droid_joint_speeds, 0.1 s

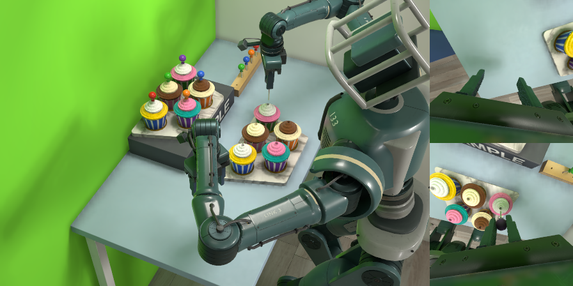R joints 98 56 -86 119 99 -97 34, 389 -217 201, 0 0 -100, 50 -87 0, 21. L joints 91 55 -85 119 94 -95 33, 393 216 166, 0 1 -100, -51 -86 0, 71. Torso joints 365. Base. Camera -69 1121 1381, 30 -63 -72, -91 -42 -2

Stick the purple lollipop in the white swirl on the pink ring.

[-0.01, 0.05, 0.00, 0.10, -0.08, 0.06, 0.08, 0.83, 0.00, 0.00, 0.00, 0.01, 0.00, 0.00, 0.00, 0.35, 0.000, 0.000, 0.000, 0.00]
